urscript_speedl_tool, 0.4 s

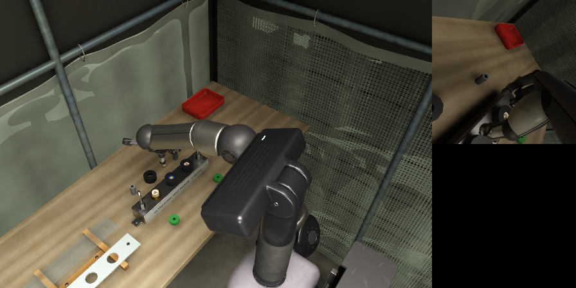R -155 878 824, 0 100 0, 42 0 91, 36, tips 12 6 104, 12 72 105, 5 36 62, -8 34 55. Base. Camera 977, -1 71 71, 100 1 0

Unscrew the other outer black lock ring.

speedl(in_tool([-0.067, 0.058, 0.019, 0.01, -0.01, 1.94]), a=5)
rq_move(142)
set_thumb([0.000, 0.000, 0.000])
set_index([0.000, 0.000, 0.000])
set_middle([0.000, 0.000, 0.000])
set_ring([0.000, 0.000, 0.000])
set_base([0.000, 0.000, 0.000])
